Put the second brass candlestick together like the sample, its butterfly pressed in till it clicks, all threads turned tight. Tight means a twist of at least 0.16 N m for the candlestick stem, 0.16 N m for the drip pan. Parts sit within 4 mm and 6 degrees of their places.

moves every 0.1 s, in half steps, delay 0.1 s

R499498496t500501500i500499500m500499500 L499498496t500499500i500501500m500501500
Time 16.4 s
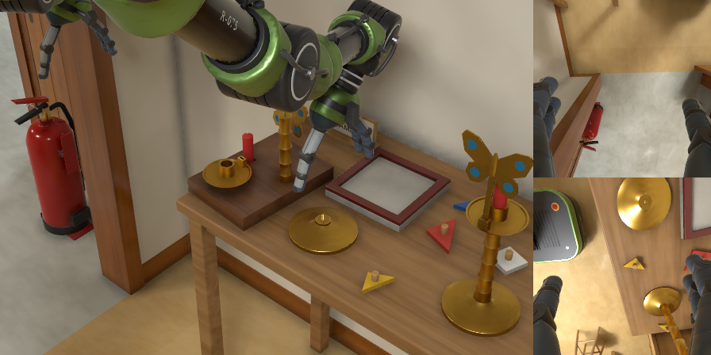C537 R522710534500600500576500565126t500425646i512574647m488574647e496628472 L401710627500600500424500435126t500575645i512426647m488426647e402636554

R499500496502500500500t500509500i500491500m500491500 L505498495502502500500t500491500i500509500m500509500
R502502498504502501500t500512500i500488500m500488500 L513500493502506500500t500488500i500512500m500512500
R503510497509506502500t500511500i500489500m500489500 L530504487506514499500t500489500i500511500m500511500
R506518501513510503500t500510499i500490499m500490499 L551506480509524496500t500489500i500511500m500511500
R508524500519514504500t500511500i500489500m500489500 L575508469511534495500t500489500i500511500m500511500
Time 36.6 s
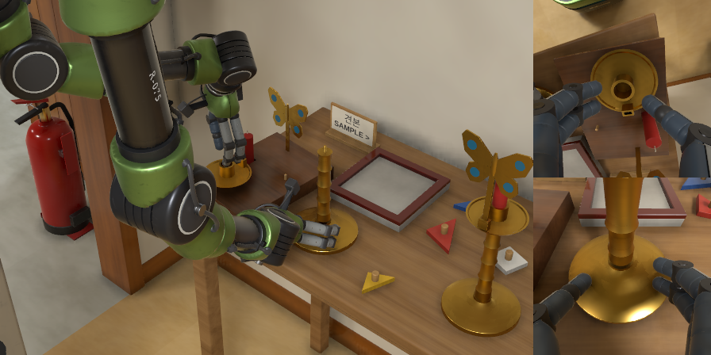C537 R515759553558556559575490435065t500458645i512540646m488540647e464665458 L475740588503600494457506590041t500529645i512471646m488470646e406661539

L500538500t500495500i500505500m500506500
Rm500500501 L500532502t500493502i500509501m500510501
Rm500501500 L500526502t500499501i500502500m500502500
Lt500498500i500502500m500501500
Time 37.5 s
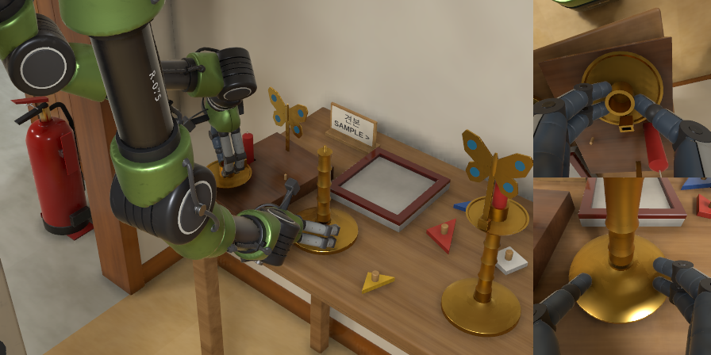C537 R515759553558556559576490435065t500459646i512540646m488540647e464665458 L475748588503600494457506590021t500519645i512481646m488481646e408660541

L500498498t500490496i500508497m500507498
L500490498t500489496i500509497
L500478500
L500462500t500488496i500510497m500509497
L502442500
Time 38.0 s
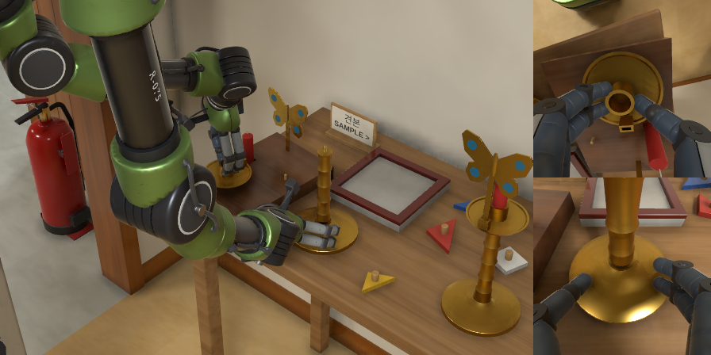C537 R515760553558556559576490436065t500459646i512540646m488540647e464665458 L475747588503600494457506590021t500519644i512481646m488481646e407661540

L502420498500502500500t500486495i500512496m500510497
L516402490500504500500
L536392478500510500500t500485494i500513495m500511496
L560392464500516500500
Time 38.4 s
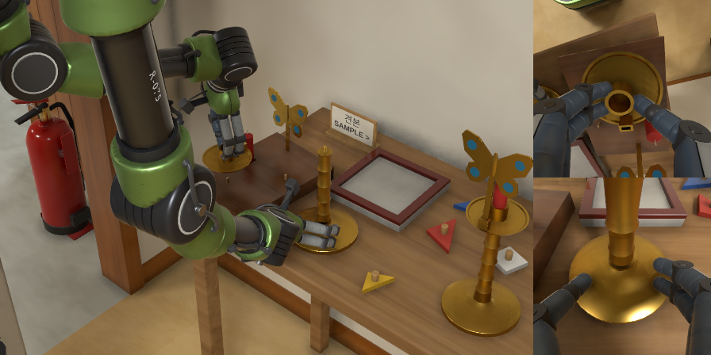C537 R515760553558556559576490436065t500459646i512540646m488540647e464665458 L475736587503600495458506590020t500518644i512481646m488481646e405662539

L578396454500520500500t500484493i500515495m500513495
L586400446500524502500
L590402443498524500500t500482493i500516495m500514495
L593408440498524500500
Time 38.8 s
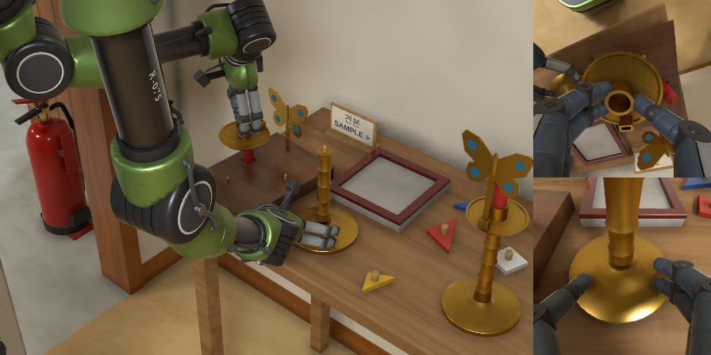C537 R515760553558556559576490436065t500459646i512540646m488540647e464665458 L486719581503600495467506594020t500518644i512481646m488481646e410660538

L599418439498522500500t500481492i500517493m500515494
Rt500492500 L604436435500518500500
L610456432500512500500t500480491i500519493m500517494
L606476433t500479490
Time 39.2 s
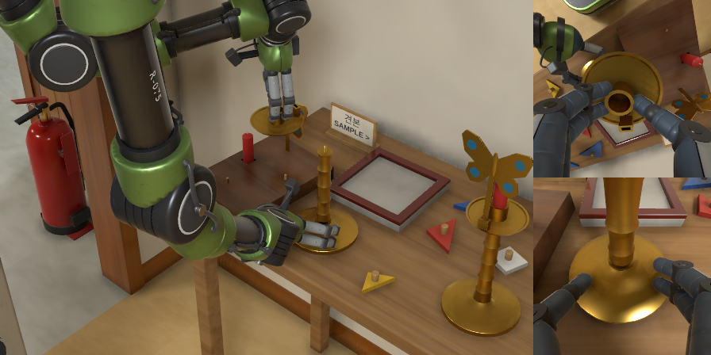C537 R515760553558556559576490435065t500459646i512540646m488540647e464665458 L501706571501600494479506597020t500518644i512481646m488481646e421656537

L595490440
L571502453t500477490i500520492m500518493
L544510469t500477489i500521491m500519492
Rt500493501 L521514485
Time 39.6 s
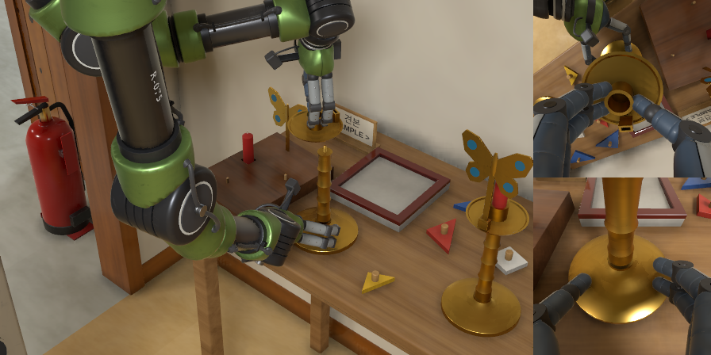C537 R515760553558556559576490435065t500458645i512540646m488540646e464665458 L517703561501600494481506598019t500517644i512481647m488481646e435648535

Lt500476488i500523490m500521491
L502504500
Lt500474487i500524490
Lm500522491
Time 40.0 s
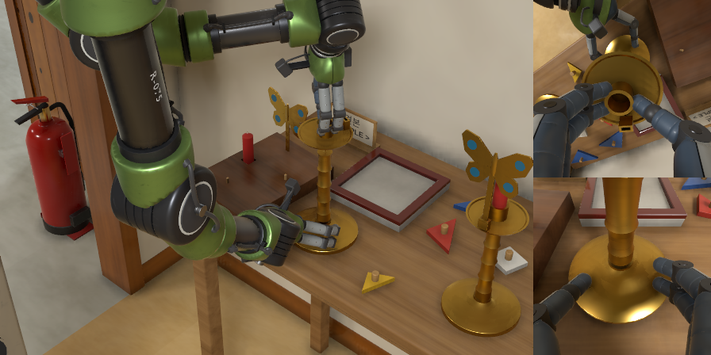C537 R515760553558556559576490436065t500458646i512540646m488540647e464665458 L520705559501600494481506598019t500517644i512481646m488482646e437646535

Rm500501500 Lt500473486i500525489m500523490
hold
Rm500502500 L499500504498500498500
L499502504496500499500
L499506506494500499500
L499508504494500499500
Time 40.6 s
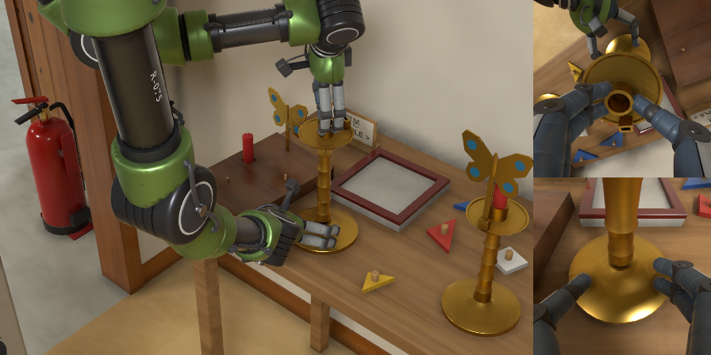C537 R515760553558556559576490436065t500458646i512540646m488541646e464665458 L520705559502600493481507598019t500517644i512481646m488482646e437646535

Rm500499500 L499510504
L498510502
L497510503
L497514503
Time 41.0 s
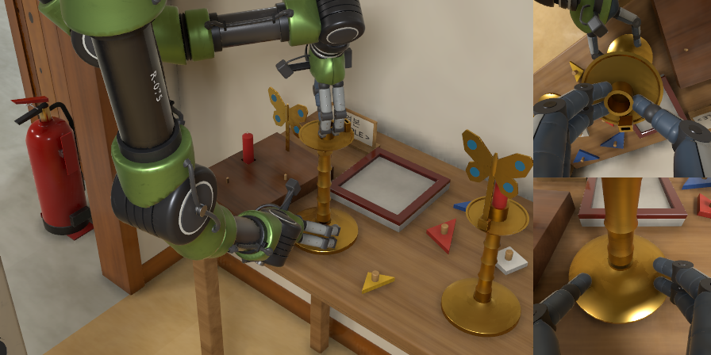C537 R515760553558556560576490436066t500458646i512540646m488541646e464665458 L521707559502600491481510598019t500517644i512481646m488481646e438646536

L497516503
L496520501
R498500502500500500500 L497498503
Lt500474487i500526488m500524489
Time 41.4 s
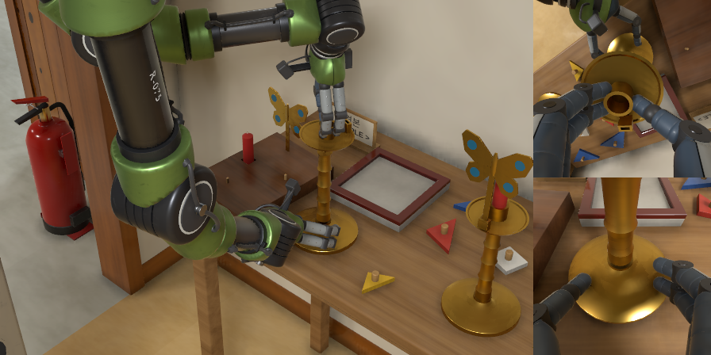C537 R515760553558556559576490435066t500458646i512540646m488541646e464665458 L521707559502600491481510598019t500517643i512481646m488481646e438646536

Rt500494500
Rt500503499 L496500501
Rt500506499
Rm500498501
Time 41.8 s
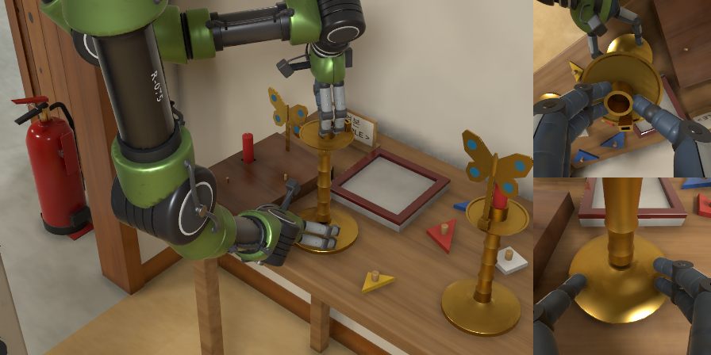C537 R515760553558556559576490435070t500454646i512540646m488542646e464665458 L521707560502600490481510598019t500517643i512481646m488481646e438646536

R500500500i500498500m500497501
R500504500t500512499i500490499m500489499 L496498501
R500510500t500520497i500484498m500483498 L496494501
Rt500517498i500489499m500486499 L496490501
R500512498t500511499i500498500m500489499 L498486500
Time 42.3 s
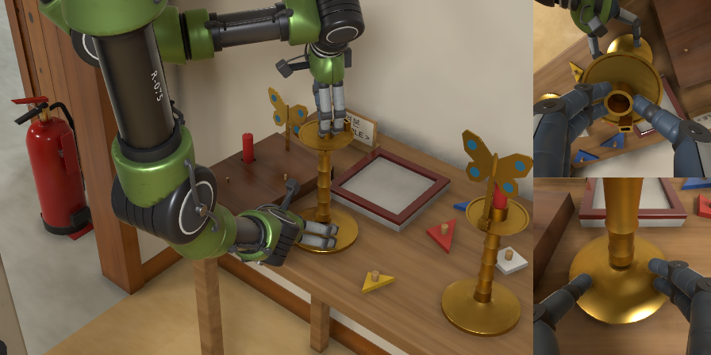C537 R515760553558556560576490435059t500461645i512532646m488541646e464665458 L520706560502600490481510598019t500517643i512481646m488481646e437646536

Rt500505500i500505501m500492500
Rt500502500i500507501m500493500
Rt500500501i500507501m500494500
Rt500499501i500506501m500495500
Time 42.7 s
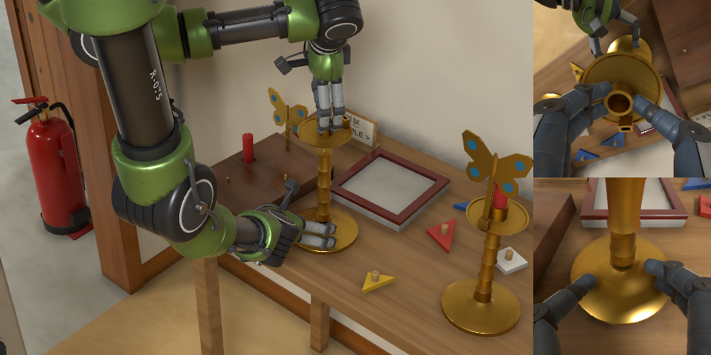C537 R515760553558555560576490435057t500463645i512532646m488542646e464665459 L520705560502600491481510598019t500517643i512481646m488481646e437646536

Rm500496500 L500498500
Rt500498500i500503500
Rm500497501 L500500500
Rt500497501i500502500 L500504500
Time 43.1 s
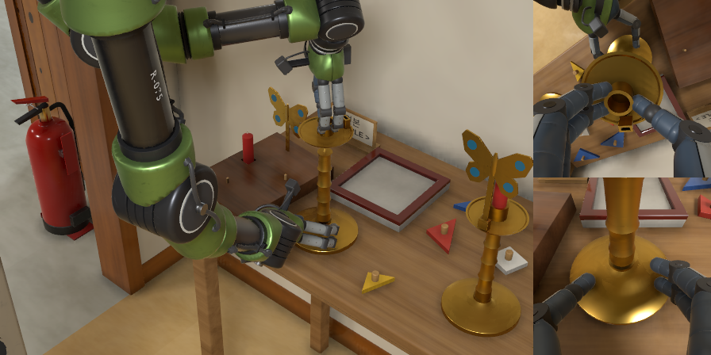C537 R515760553558555560576491436060t500462645i512538647m488542646e464665459 L520705560502600491481510598019t500517643i512481646m488481646e437646536

Rm500498501 L500508500498500498500
L500512500
L498514502
L498514500
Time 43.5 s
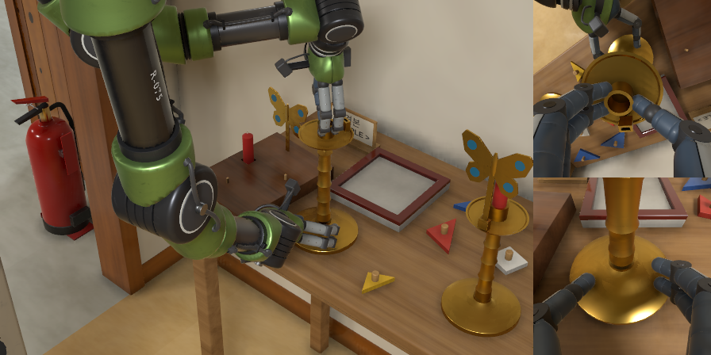C537 R515759553558555560576491436061t500462645i512539647m488541646e464665458 L520706559502599490481510598019t500517643i512481646m488481646e437646536

L498514500
L500512500
L500510500
hold
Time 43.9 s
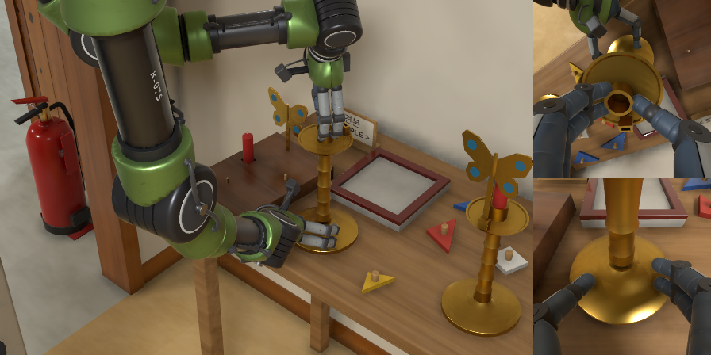C537 R515760553558555560576491436061t500462645i512539647m488541646e464665458 L520709560502599490481511598019t500517643i512481646m488482646e437646536

Ri500501500 L500504500
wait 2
L500502500t500479491i500522491m500520492
Lt500492497i500509497m500508497
L500502498504500501500t500501500i500499500m500499500
L500502498509500502500t500502500i500498500m500498500
L500502498513500503500t500502500i500497500m500497500
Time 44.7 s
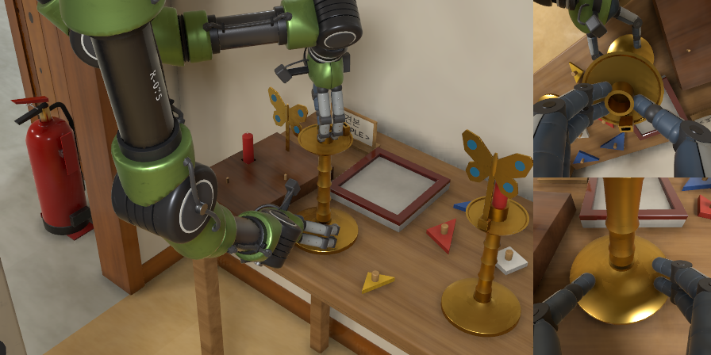C537 R515760553558555560576491436061t500462645i512540647m488542646e464665459 L520709559502599490481510598021t500519644i512481646m488481646e437646536

L500502500515500503500t500503500i500496500m500496500
L498502500513500503500t500513501i500487500m500488500
L501502504511502504500t500520501i500484500m500484500
L513500505507508503500t500515501
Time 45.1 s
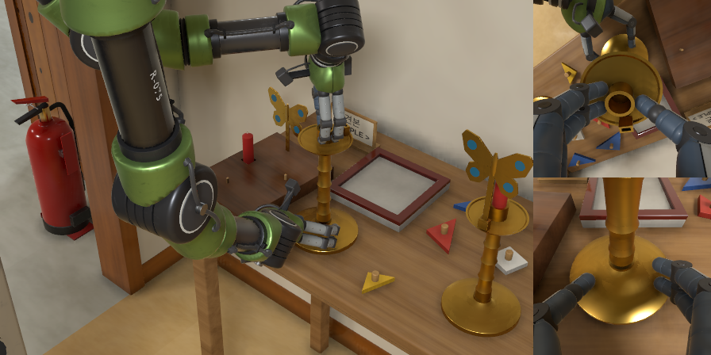C537 R515760553558555560576491436061t500462645i512540647m488541646e464665458 L520709559501600497481503598032t500524644i512475646m488476646e438646534

L531500503502516502500m500492500
L555500488500522500500
L568500466500524500500
L559500435500524500500
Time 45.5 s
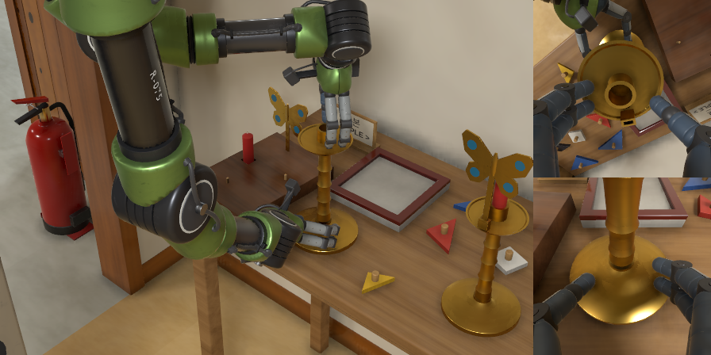C537 R515759553558555560576491436061t500462645i512540647m488541646e464665459 L524709560500600500488500599059t500539645i512463646m488463646e442643534

L535500410500524500500
L497500398500520498500
L461500402500514498500
L426500425
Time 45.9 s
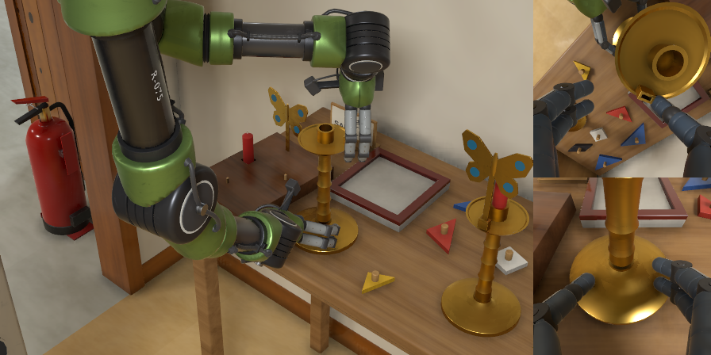C537 R515760553558555560576491436061t500462645i512540647m488541646e464665458 L531709548499600500501500600060t500540645i512462646m488462646e447639529

L404500454
L394502495
L397502534
L417502570
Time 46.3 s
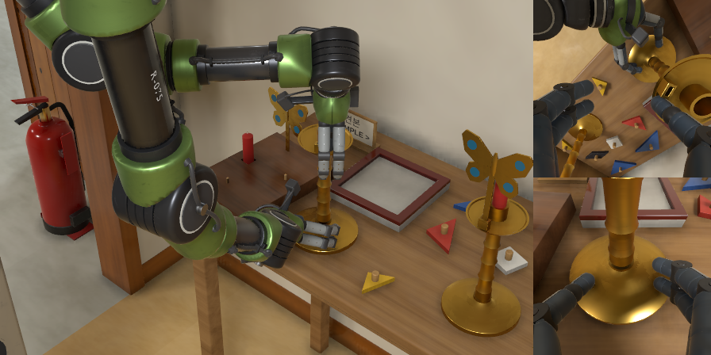C537 R515759553558555560576491436061t500462645i512540647m488541646e464665459 L519709538500600500504500600060t500539645i512462646m488462646e432650525

L447500594
L489500605
L529500602
L566500582t500501501
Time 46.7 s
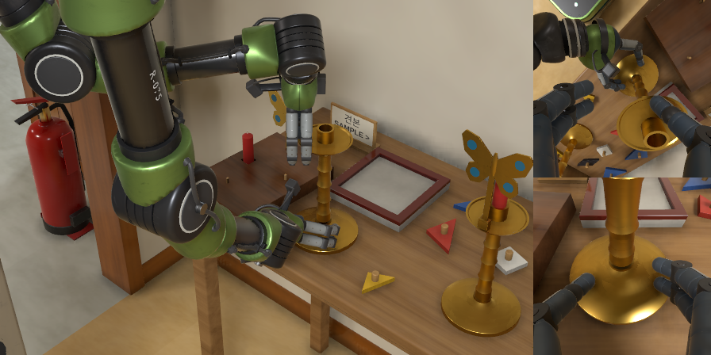C537 R515759553558555560576491436061t500462645i512540647m488541646e465665459 L509709550500600500504500600059t500538645i512462646m488462646e422656529

L592500553
L603500512
L601500475
L582500436
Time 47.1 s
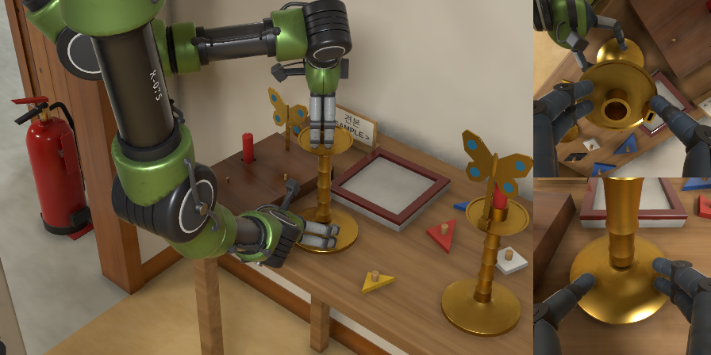C537 R515759553558555560576491436061t500462645i512540647m488541646e464665458 L521710560500600500503500600060t500539646i512462646m488462646e435648534

L554498410
L512498397
L475498397
L434500418t500499499
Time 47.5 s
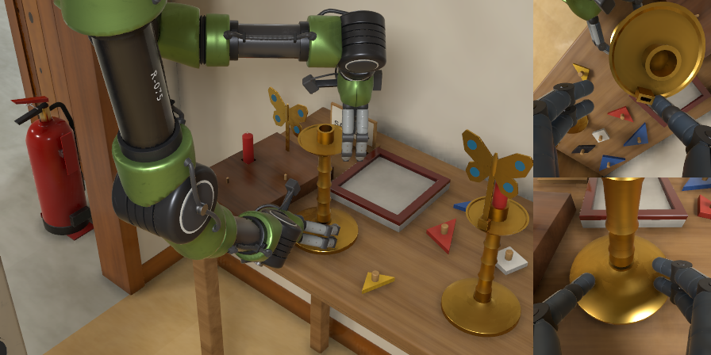C537 R515759553558555560576491436061t500462645i512540647m488541646e464665458 L531709549500600500504500600061t500540646i512462646m488462646e446639529

L410500445
L395502487
L395502524
L412502565
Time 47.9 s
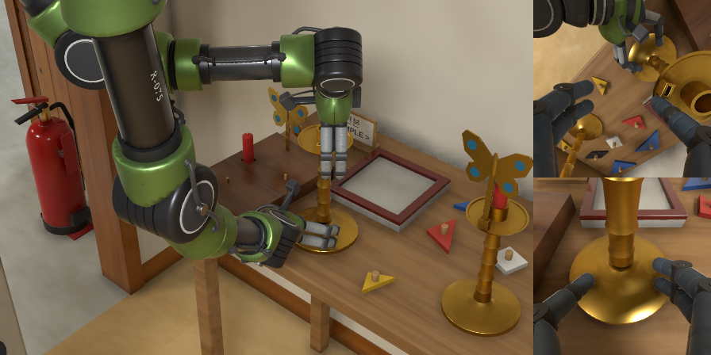C537 R515759553558555560576491436061t500462645i512540647m488541646e464665459 L520709538500600500504500600060t500539645i512462646m488462646e433650525

L441500591t500499500
L481500605
L519500604
L559502587t500501500
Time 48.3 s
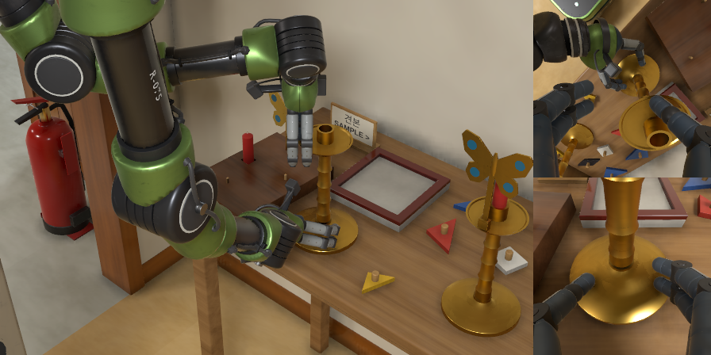C537 R515759553558555560576491436061t500462645i512540647m488541646e465665459 L509709549500600500504500600059t500538645i512462646m488462646e422656529

L585500561
L585500524t500502500
L570498494
L544500484
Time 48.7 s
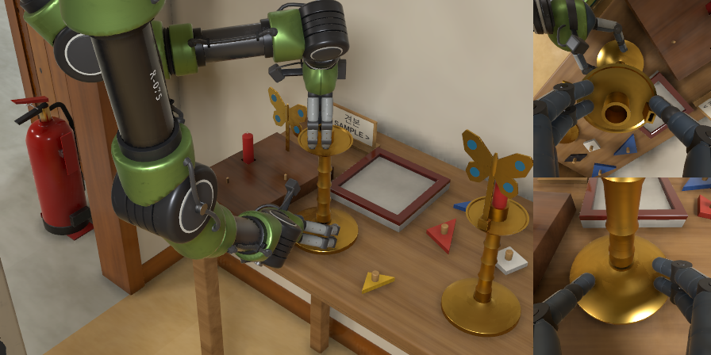C537 R515759553558555560576491436061t500462645i512540647m488541646e464665458 L519710560500600500504500600059t500538645i512462646m488462646e433649534

hold
hold
hold
hold
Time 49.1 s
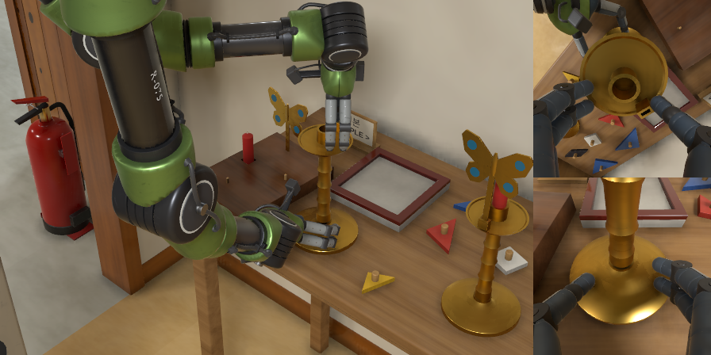C537 R515759553558555560576491436061t500462645i512540647m488541646e464665459 L525710558500600500503500600060t500540645i512462646m488462646e439645533

L516500490
L532500476
L544500449
L540500423t500500501
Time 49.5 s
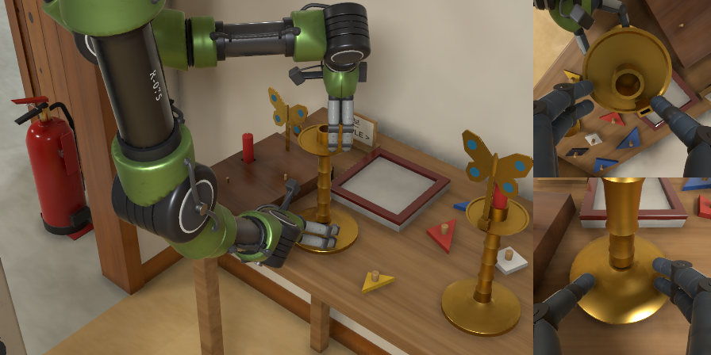C537 R515759553558555560576491436061t500462645i512540647m488541647e464665459 L527710557500600500503500600060t500540645i512462646m488462646e441643533

L509500406
L474500401
L431502421t500498500
L405500450
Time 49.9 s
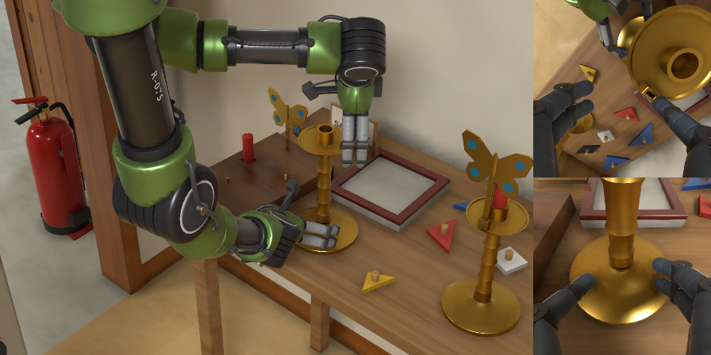C537 R515759553558555560576491436061t500462645i512540647m488541646e464665458 L530710544500600500504500600062t500541646i512462646m488462646e444641527

L390500494
L393500534
L416502572
L446502598
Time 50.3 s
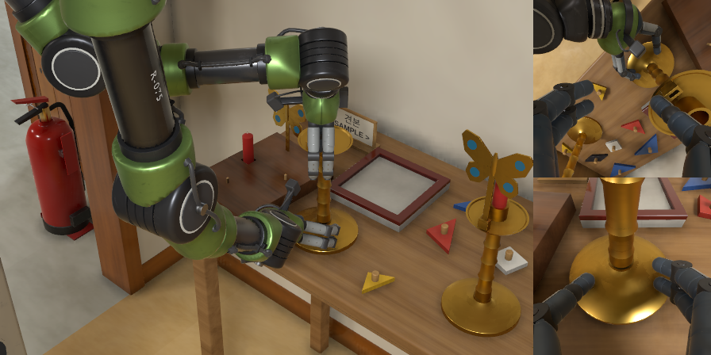C537 R515759553558555560576491436061t500462645i512540647m488541646e465665459 L515710539501600500504500600060t500539646i512462646m488462646e428653526

L492500608
L534500603t500500499
L571500580
L597500550
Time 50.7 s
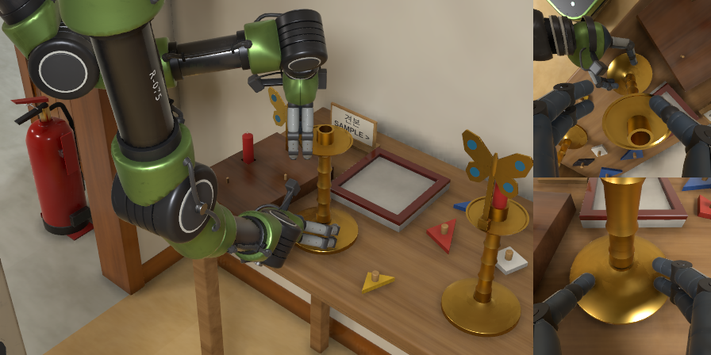C537 R515759553558555560576491436061t500462645i512540647m488541647e465665459 L510710555500600500504500600059t500538646i512462646m488462646e424655531

L606500507t500502500
L601500467
L578498427
L545498402
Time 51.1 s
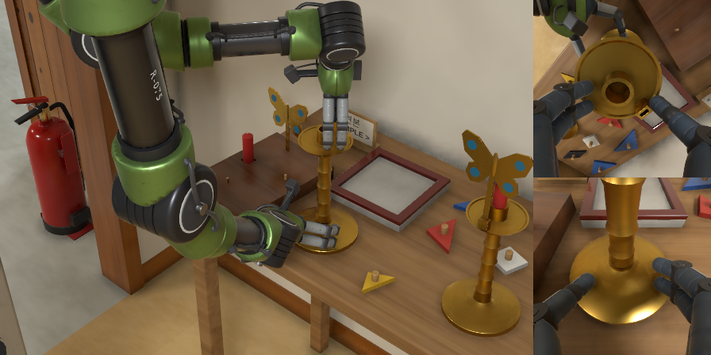C537 R515759553558555560576491436061t500462645i512540647m488541647e464665458 L526710559499600500503500600060t500539645i512462646m488462646e440644533

L502498393
L461500398
L424502425
L398500457
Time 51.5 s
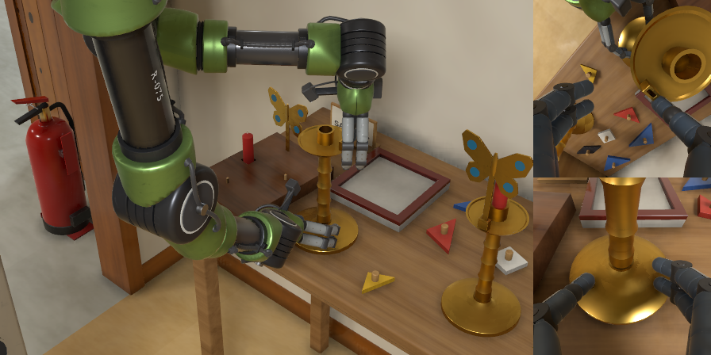C537 R515759553558555560576491436061t500462645i512540647m488541646e464665458 L530710543500600500504500600061t500540645i512462646m488462646e444641527

L390500502
L397500542
L423502579t500499500
L455502602
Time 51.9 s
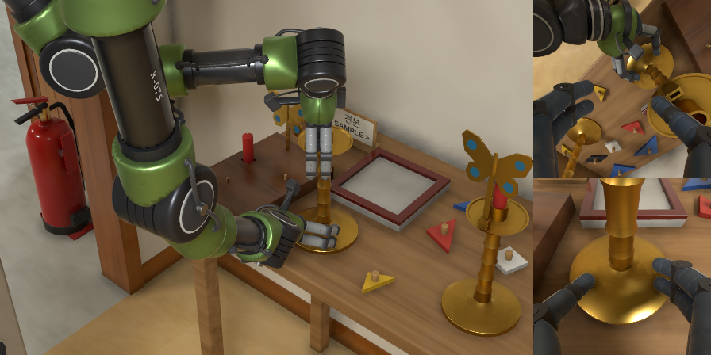C537 R515759553558555560576491436061t500462645i512540647m488541646e465665459 L514710540501600500504500600060t500540645i512462646m488462646e427653526

L500502609t500499501
L539500602t500500501
L576500575
L599500541
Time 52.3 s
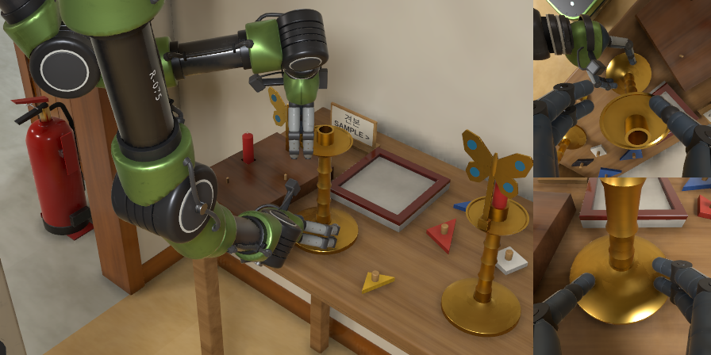C537 R515759553558555560576491436061t500462645i512540647m488541647e465665459 L511710556500600500504500600059t500538646i512462646m488462646e424655531

L608500496t500501500
L599498457t500501500
L570498421
L536498397
